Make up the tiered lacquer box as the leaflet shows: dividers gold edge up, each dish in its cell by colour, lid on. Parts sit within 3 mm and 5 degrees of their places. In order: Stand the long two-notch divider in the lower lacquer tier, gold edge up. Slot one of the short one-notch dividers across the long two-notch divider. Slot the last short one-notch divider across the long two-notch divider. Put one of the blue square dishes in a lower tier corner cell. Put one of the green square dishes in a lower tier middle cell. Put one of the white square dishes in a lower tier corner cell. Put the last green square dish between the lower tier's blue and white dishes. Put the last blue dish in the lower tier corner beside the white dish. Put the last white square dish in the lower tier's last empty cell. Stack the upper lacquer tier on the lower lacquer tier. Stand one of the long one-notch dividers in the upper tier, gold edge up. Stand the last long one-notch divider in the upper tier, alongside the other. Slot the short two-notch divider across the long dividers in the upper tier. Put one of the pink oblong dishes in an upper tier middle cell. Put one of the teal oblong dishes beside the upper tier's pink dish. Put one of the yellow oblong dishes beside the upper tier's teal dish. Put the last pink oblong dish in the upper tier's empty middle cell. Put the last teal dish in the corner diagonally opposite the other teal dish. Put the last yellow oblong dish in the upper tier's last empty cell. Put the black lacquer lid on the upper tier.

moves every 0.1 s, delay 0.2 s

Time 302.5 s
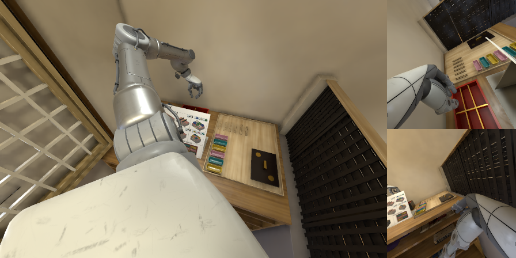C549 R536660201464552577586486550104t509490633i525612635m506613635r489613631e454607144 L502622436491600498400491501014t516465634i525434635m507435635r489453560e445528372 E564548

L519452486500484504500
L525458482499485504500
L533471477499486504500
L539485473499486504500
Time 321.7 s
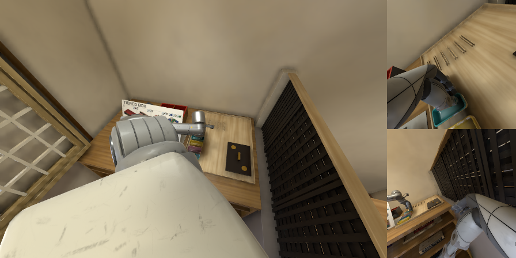C549 R536660201464552577586486550104t509490633i525612635m506613635r489613631e454607145 L514683394494597477475476406001t517458635i525441634m506442633r489456571e431608348 E564548

Lt502491497i499506498m500506497
Lt502488496i498506497
Lt503486495i498507497m499507496
Lt503485495
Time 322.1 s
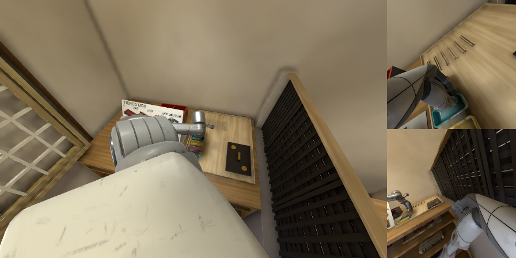C549 R536660201464552577586486550104t509490633i525612635m506613635r489613631e454607145 L514683394494597477475476406000t517459634i524443634m507444633r489456571e431608347 E564548

hold
hold
L500492499
L500485499
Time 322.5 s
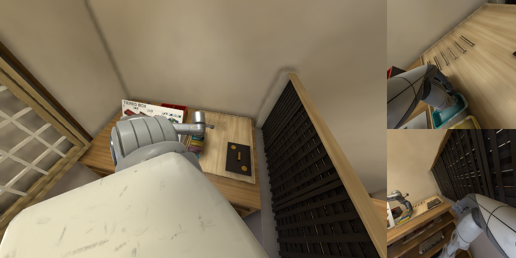C549 R536660201464552577586486550104t509490633i525612635m506613635r489613631e454607145 L514683394494597477475476406000t517458634i524443634m505444632r489456571e431608347 E564548

L501479499
L501477499e496487508
L500485500e498490507
hold
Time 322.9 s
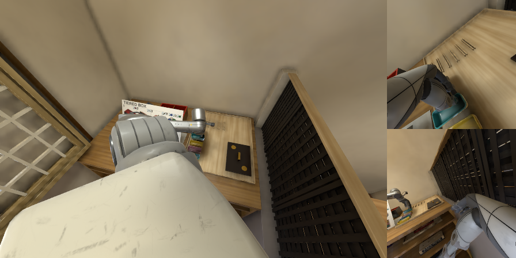C549 R536660201464552577586486550104t509490633i525612635m506613635r489613631e454607145 L514675394494597477475476406000t517458634i524443634m505444632r489456571e429604350 E564548

hold
L501499499
L501497499
L500486499500500499500
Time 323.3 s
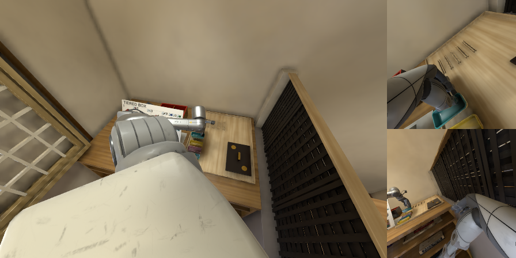C549 R536660201464552577586486550104t509490633i525612635m506613635r489613631e454607145 L514674394494597477475476406000t517458634i524443634m505444632r489456571e429603350 E564548

L498474500499500498500
L496464503499500496500
L493458506499501495500
L488455511498501494500
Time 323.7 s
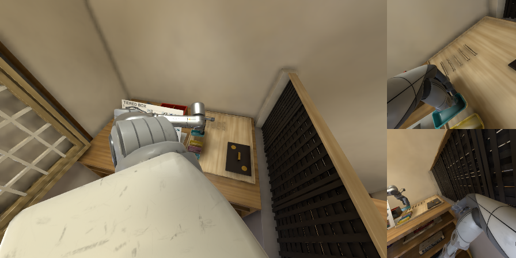C549 R536660201464552577586486550104t509490633i525612635m506613635r489613631e454607145 L514667394497597476475476406000t517458634i524443634m505444632r489456571e427600351 E564548

L482456516498501493500
L475462524498501493500
L469471529498500493500
L466481533498500493500
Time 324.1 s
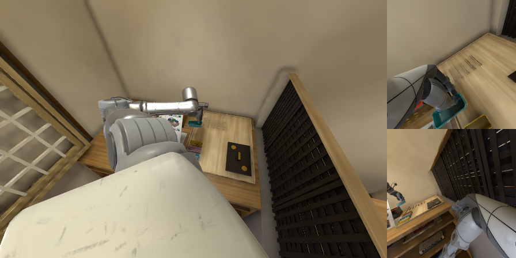C549 R536660201464552577586486550104t509490633i525612635m506613635r489613631e454607145 L506646402507596474471477407000t517458634i524443634m505444632r489456571e415585351 E564548

L463489536498501493500
L462496537499501494500
L462500536499500494500
L464502534499500494500
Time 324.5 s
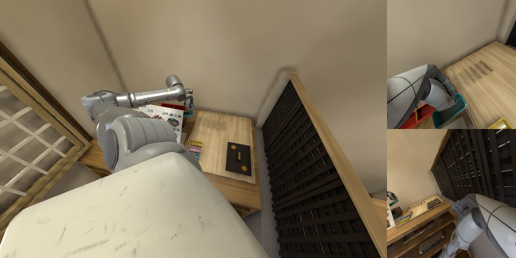C549 R536660201464552577586486550104t509490633i525612635m506613635r489613631e454607145 L491641418517594470467477408000t517458634i524443634m505444632r489456571e410579348 E564548

L467504532499500495500
L472509527499500496500
L479514520499500496500
L489518511
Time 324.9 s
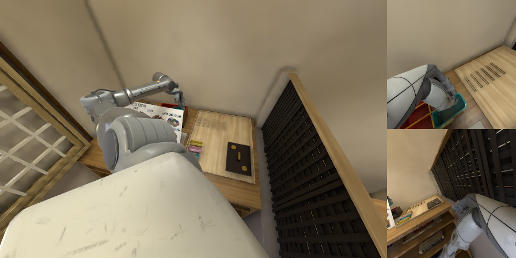C549 R536660201464552577586486550104t509490633i525612635m506613635r489613631e454607145 L476644432525591468465478409000t517458634i524443634m505444632r489456571e411580349 E564548

L497519503500500499500
L501512499
hold
hold
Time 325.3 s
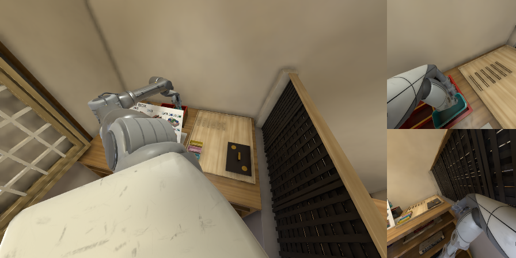C549 R536660200464552577586486550104t509490633i525612635m506613635r489613631e454607144 L473651435528590466463478410000t517458634i524443634m505444632r489456571e414584349 E564548

hold
L500500500500500498500
L499503500499501496500
L500509500499501497500
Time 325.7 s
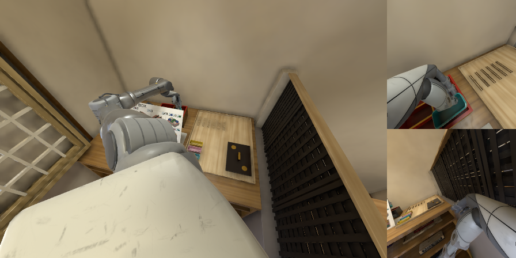C549 R536660201464552577586486550104t509490633i525612635m506613635r489613631e454607145 L473651435529590467463478410000t517458634i524443634m505444632r489456571e414585349 E564548

L501515500
L501519499e506508500
L501521499
L501518499
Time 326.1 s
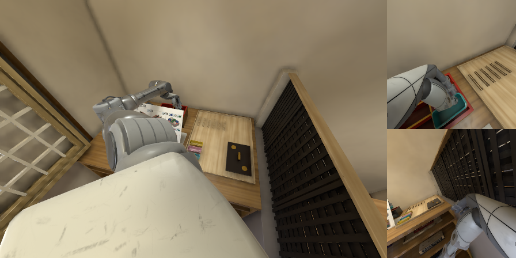C549 R536660201464552577586486550104t509490633i525612635m506613635r489613631e454607144 L473658435532588465462478410000t517458634i524443634m505444632r489456571e417589349 E564548

L501514499
L500507499
hold
Lt501497499i500505498
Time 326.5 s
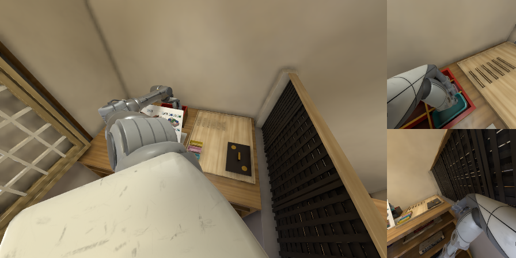C549 R536660201464552577586486550104t509490633i525612635m506613635r489613631e454607144 L473664435532588465462478410000t517458634i524443634m505445632r489456571e419592350 E564548

L501499499t501495499i500506498m500504498
Lt500501499i500498500m500495502
Lt500503498m500496500
Li499496500
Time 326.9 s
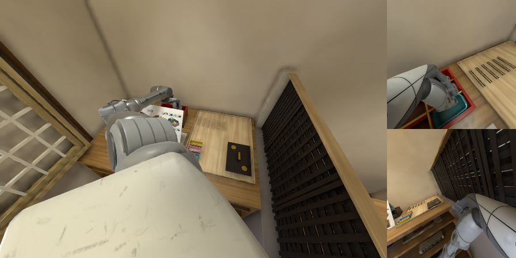C549 R536660201464552577586486550104t509490633i525612635m506613635r489613631e454607145 L473664435531588466462478410000t517460635i524444634m505445632r489456571e419592350 E564548

Lt500503498i499496500m499496500
Lt499505500m499495501
Lt499504501i500497500m499494502
Li500498500m500493503
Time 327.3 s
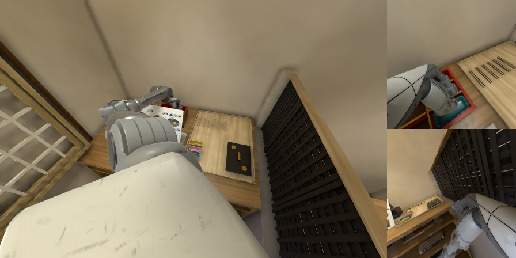C549 R536660201464552577586486550104t509490633i525612635m506613635r489613631e454607145 L473664435531589466462478410008t516464632i523439634m505441631r489456571e419592350 E564548

Lm501493503
Lm501493503
Lm501493503
Lm501493503
hold
Lm500494503
Li502495502m501495503
